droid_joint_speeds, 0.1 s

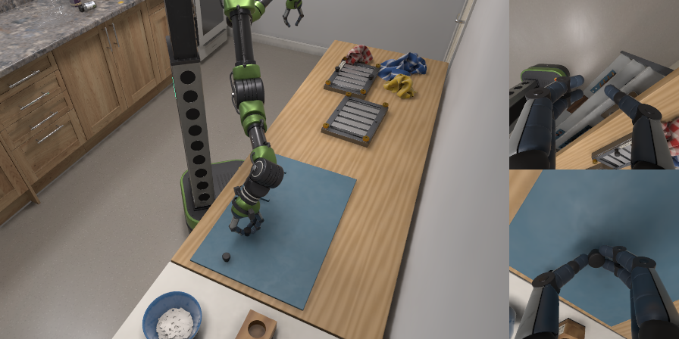R joints 95 33 54 -39 -76 -102, -36 -815 909, 0 0 -100, 97 23 0, 15, tips 0 -16 144, 12 16 146, -12 18 146. L joints 34 15 97 23 -79 147, 541 474 998, 0 0 -100, 100 -4 0, 30, tips 0 24 145, 12 -23 146, -12 -23 147. Torso joints 737. Base. Camera -194 -1553 1904, 18 70 -69, 97 -25 0

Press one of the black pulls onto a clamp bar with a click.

[-0.21, -0.50, 1.05, 0.06, -0.38, -0.41, 1.00, 0.000, 0.000, 0.000, 0.000, 0.000, 0.000, 0.000, 0.000, 0.000, 0.00, 0.00, 0.00, 0.00, 0.00, 0.00, 0.76, 0.000, 0.000, 0.000, 0.000, 0.000, 0.000, 0.000, 0.000, 0.000, 0.000, 0.000, 0.000, 0.00]
